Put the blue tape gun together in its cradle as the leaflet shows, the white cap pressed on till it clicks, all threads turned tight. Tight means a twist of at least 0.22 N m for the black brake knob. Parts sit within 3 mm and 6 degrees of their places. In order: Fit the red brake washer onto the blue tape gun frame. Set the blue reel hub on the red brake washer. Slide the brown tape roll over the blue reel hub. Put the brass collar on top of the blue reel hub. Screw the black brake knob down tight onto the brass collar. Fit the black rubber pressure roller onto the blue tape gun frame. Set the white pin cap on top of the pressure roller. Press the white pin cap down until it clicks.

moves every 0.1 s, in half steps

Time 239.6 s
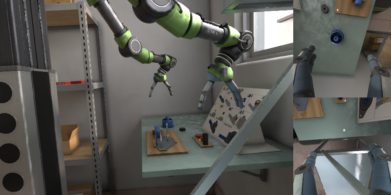C505 R566526420500600500600500506126t500425646i512574647m488574647e507443390 L522526572500600500400500494126t500575645i512426647m488426647e479453514

R497498497 L498498498t500499500i500501500m500501500
R497498497500490500500 L505502495t500491500i500509500m500509500
R498498498500476500500 L515512489t500488500i500512500m500512500
R498500498500456500500 L529524480t500489500i500511500m500511500
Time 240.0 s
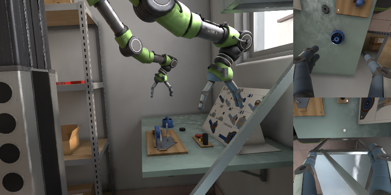C505 R566526420500600500599500514126t500425646i512574647m488574647e508442390 L524528571500600500400500494112t500565646i512436647m488436647e480452514

R498500498500438500500 L538538466t500489500i500511500m500511500
R498498500500424500500 L540546451t500489500i500511500m500511500
R497496497500416500500 L532552438t500489500i500511500m500511500
R495496497500414500500 L519552424t500489500i500511500m500511500
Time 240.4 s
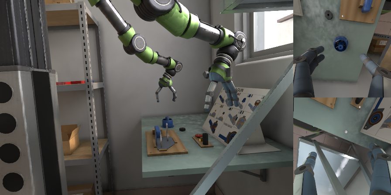C505 R567526420500600500583500556126t500425646i512574647m488574647e508440394 L531536563500600500400500494086t500552646i512449647m488449647e485449513

R491496496500414500500 L502548416t500489500i500511500m500511500
R491494496500414500500 L489544411t500489500i500511500m500511500
R488494497500414498500 L479540411t500489500i500511500m500511500
R482492500500414498500 L473538412t500496500i500504500m500504500
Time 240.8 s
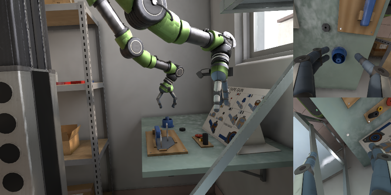C505 R566526420500600501544499590126t500425646i512574647m488574647e501446395 L529544549500600500400500494060t500539646i512462647m488462647e481456505

R471490502498416500500 L466536413t500485497i500511498m500511498
R458486503498416500500 L464534412t500495499i500503499m500503499
R448482505498414500500 L462532414t500487497i500511498m500511498
R429478507500420500500 L463530418t500505501i500498501m500498501
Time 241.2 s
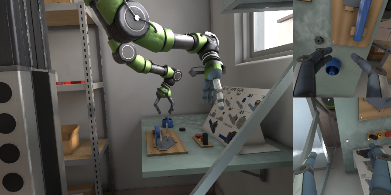C505 R559524421500600500494500600126t500425646i512574647m488574647e488457392 L523551534500600500400500494042t500529644i512470645m488470645e472464495

R412476509500432500500 L463528426
R397480512500452500500 L470524440
R391486512500474500500 L477520456
R405500512 L485514474
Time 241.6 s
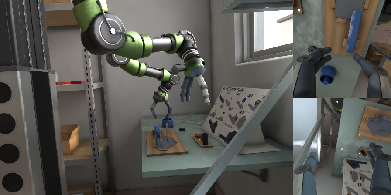C505 R542520424501600500468500595126t500425646i512574647m488574647e471466386 L518555524500600500400500494053t500536645i512465647m488465647e465467488

R433514508
R462520504
hold
R492506498
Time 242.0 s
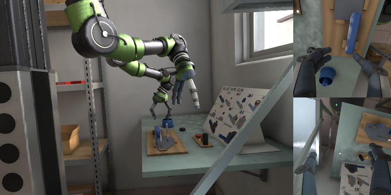C505 R535523425500600500468500595126t500425646i512574647m488574647e465468383 L518556524500600500400500494054t500536645i512465647m488465647e464468488

R497500497
hold
hold
hold
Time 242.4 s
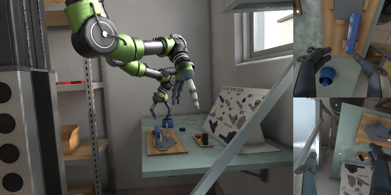C505 R535523425500600500468500595126t500425646i512574647m488574647e465468383 L518556523500600500400500494054t500536645i512465647m488465647e464468488

L498498498
R498498498 L498496498
L497496495
hold
R497498497
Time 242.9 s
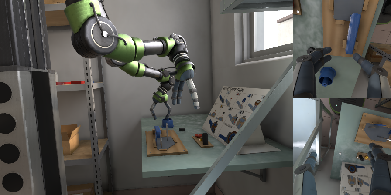C505 R535523425500600500468500595126t500425646i512574647m488574647e465468383 L518555523500600500400500494054t500536645i512465647m488465647e464468487

L498498498
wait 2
R499498496
R498498491 B501502500
R495498485 B502505500
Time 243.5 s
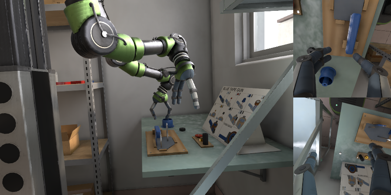C505 R535523424500600500468500595126t500425646i512574647m488574647e465468383 L518555523500600500400500494054t500536645i512465647m488465647e464468488

R492500480 B503509500
R491500475 B504511500
R490500473 B504512500
R490500471 B504512500
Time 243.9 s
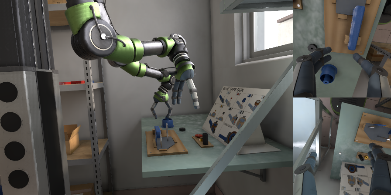C505 R535523425500600500468500595126t500425646i512574647m488574647e464469385 L519555529500600500400500494054t500536645i512465647m488465647e465468492

R490498469 B504512500
R490498471 B504510500
R491498475 B503507500
B501504500
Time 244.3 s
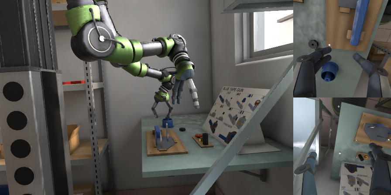C505 R535523425500600500468500595126t500425646i512574647m488574647e463470386 L521555533500600500400500494054t500536645i512465647m488465647e466468496

R496500489
R495500493
R495500493 B501500500
R495498495 B502502500
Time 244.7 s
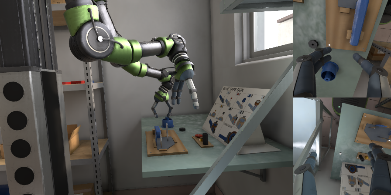C505 R535523424500600500468500595126t500425646i512574647m488574647e462470386 L520555532500600500400500494054t500536645i512465647m488465647e466468497

R495498495 B503503500
R493500494 B503503500
R492500492 B503503500
R489498487 B504504500
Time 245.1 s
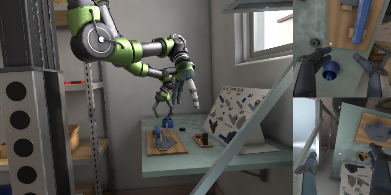C505 R535523425500600500468500595126t500425646i512574647m488574647e462471386 L522555534500600500400500494054t500536645i512465647m488465647e468468498

R487498485 B505505500
R485500482 B505505500
R487500485 B505506500
R485500482 B506506500
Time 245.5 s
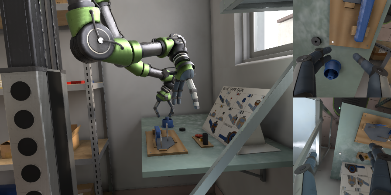C505 R535523425500600500468500595126t500425646i512574647m488574647e462471387 L524555537500600500400500494054t500536645i512465647m488465647e470468501

R484498482 B507507500
R482498480 B507507500
R480498477 B507508500
R480500477 B508508500
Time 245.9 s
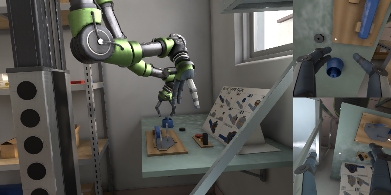C505 R535523425500600500468500595126t500425646i512574647m488574647e462472388 L527555540500600500400500494054t500536645i512465647m488465647e473468504

R477500474 B508509499
R479500475 B509509499
R477500474 B509509500
R477500474 B509510500
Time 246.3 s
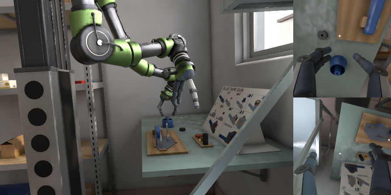C505 R535523425500600500468500595126t500425646i512574647m488574647e461472388 L531555544500600500400500494054t500536645i512465647m488465647e476468508

R476498472 B510510500
R474498470 B510511500
R474498470 B510511500
R474500470 B511511499
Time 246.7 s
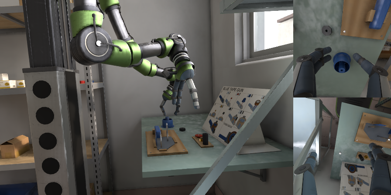C505 R535523425500600500468500595126t500425646i512574647m488574647e460473389 L535555549500600500400500494054t500536645i512465647m488465647e480468513

R472500469 B512511499
R472500467 B511512500
R471500467 B511512500
R470498469 B512512500
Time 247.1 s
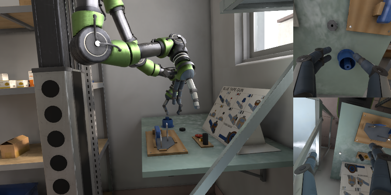C505 R535523425500600500468500595126t500425646i512574647m488574647e460472391 L540555554500600500400500494054t500536645i512465647m488465647e485468518

R469500466 B512512500
R471500467 B511512500
R471500465 B512512499
R469498464 B512513499
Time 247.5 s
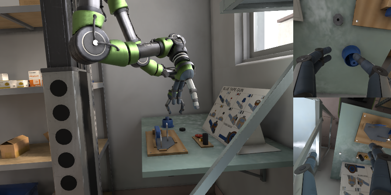C505 R535523425500600500468500595126t500425646i512574647m488574647e458472392 L545555560500600500400500495054t500536645i512465647m488465647e490468523

R471498465 B512513500
R469500466 B512513500
R469500466 B512513500
R469500466 B512513500
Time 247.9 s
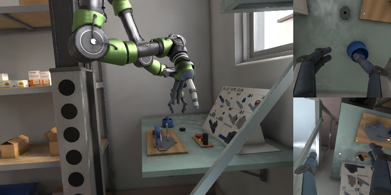C505 R535523425500600500468500595126t500425646i512574647m488574647e457470394 L550555566500600500400500495054t500536645i512465647m488465647e495468529

R469498466 B512512500
R469498466 B512512499
R471500465 B512512499
R471500465 B512512500
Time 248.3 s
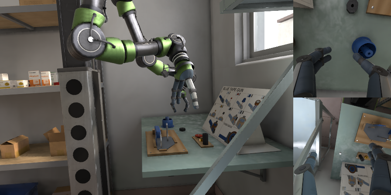C505 R535523424500600500468500595126t500425646i512574647m488574647e455468397 L555555571500600500400500495054t500536645i512465647m488465647e500468535

R471500467 B512512500
R472500469 B511512500
R472500469 B511512500
R472498469 B511512500
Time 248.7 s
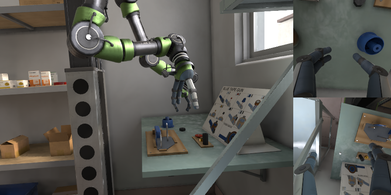C505 R535523425500600500468500595126t500425646i512574647m488574647e453466400 L559555576500600500400500495054t500536645i512465647m488465647e505468540

R472498469 B511511499
R474500472 B510511499
R474500472 B510510500
R474500472 B510510500
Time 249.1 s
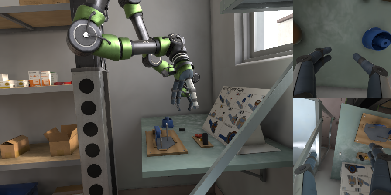C505 R534523424500600500469500595126t500425646i512574647m488574647e451463404 L564555581500600500400500495054t500536645i512465647m488465647e509468545

R476500472 B510510500
R477500474 B509510500
R479498477 B508509500
R477498476 B508508500
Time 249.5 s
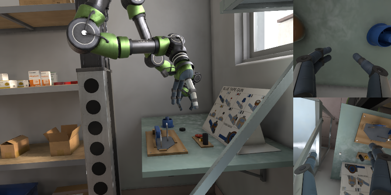C505 R534523425500600500469500595126t500425646i512574647m488574647e449461409 L568555585500600500400500495054t500536645i512465647m488465647e513468550

R479500477 B508508500
R480500477 B507508500
R482500480 B507507499
R482498482 B507506499
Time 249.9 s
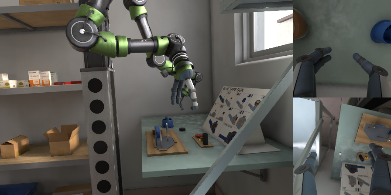C505 R534523424500600500469500595126t500425646i512574647m488574647e447458414 L571555589500600500400500495054t500536645i512465647m488465647e516468553

R483500484 B506506500
R485500484 B505506500
R485500484 B505505500
R487500487 B504504500
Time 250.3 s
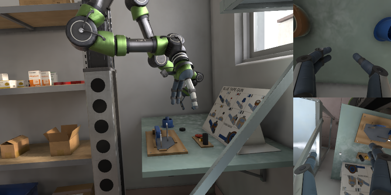C505 R534523424500600500469500595126t500425646i512574647m488574647e446456418 L573555591500600500400500495054t500536645i512465647m488465647e518468556

R489500487 B503504500
R490500490 B503504500
R492498492 B503503500
R493498494 B502502500
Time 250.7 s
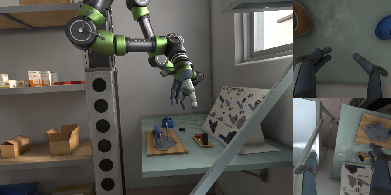C505 R534523424500600500469500595126t500425646i512574647m488574647e445455421 L574555593500600500400500495054t500536645i512465647m488465647e520468557

R495500495 B502501500
R495500495
hold
R497500497
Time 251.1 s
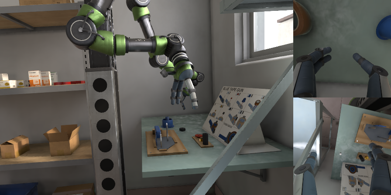C505 R534523424500600500469500595126t500425646i512574647m488574647e445455422 L574555593500600500400500495054t500536645i512465647m488465647e520468558

hold
hold
hold
hold
L497502477503500497500
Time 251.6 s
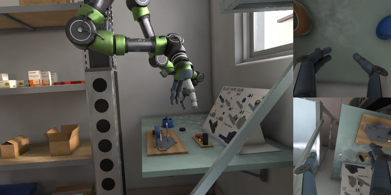C505 R534523424500600500469500595126t500425646i512574647m488574647e445455422 L574555593500600500400500495054t500536645i512465647m488465647e520468558

L494506452504500493500
L489512420505500487500
L488514399506500483500
L485516382504500480500
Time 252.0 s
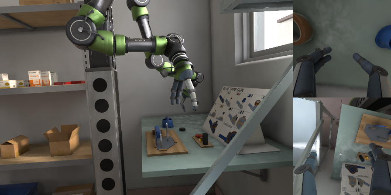C505 R534523424500600500469500595126t500425646i512574647m488574647e445455422 L573557581506600503400506495054t500536645i512465647m488465647e512470551

L484518378502498482500
L487518376498492483500
L487520376493486484500
L488520379490478488500
